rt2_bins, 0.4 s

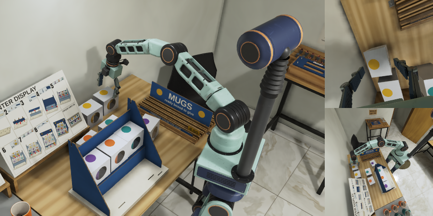R 717 -230 107, 17 -4 -98, -94 28 -18, 101. Base. Camera -105 1217 1388, 25 -72 -64, -91 -40 9

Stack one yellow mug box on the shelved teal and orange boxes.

0 128 127 126 128 128 128 69 128 128 128
